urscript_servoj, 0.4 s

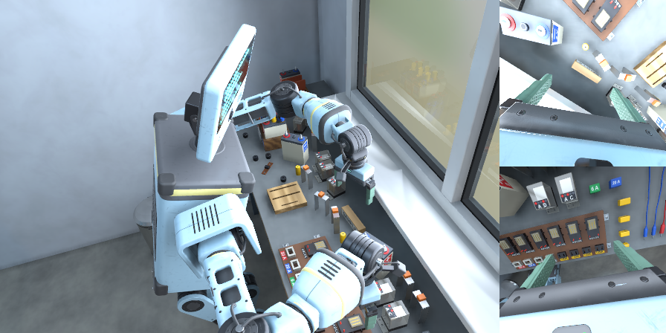R joints 29 105 -6 125 105 -85 32, 333 -436 204, 0 1 -100, 0 -100 -1, 110. L joints 121 -3 -95 72 -77 88 100, 479 -83 204, 1 0 -100, -44 90 0, 110. Torso joints 466. Base. Camera 95 -891 1113, 7 76 -65, 96 -22 -15
servoj([0.5061, 1.8296, -0.1124, 2.1737, 1.8294, -1.4801, 0.5542]) # right
rq_move(0) # right
servoj([2.1170, -0.0522, -1.6650, 1.2544, -1.3384, 1.5386, 1.7520]) # left
rq_move(0) # left
set_torso([0.466])
set_base([0.000, 0.000, 0.0000])

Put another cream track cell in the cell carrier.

servoj([0.5038, 1.8297, -0.1095, 2.1744, 1.8295, -1.4803, 0.5555]) # right
servoj([2.1170, -0.0509, -1.6650, 1.2560, -1.3385, 1.5383, 1.7523]) # left
set_base([0.000, -0.064, -0.0001])
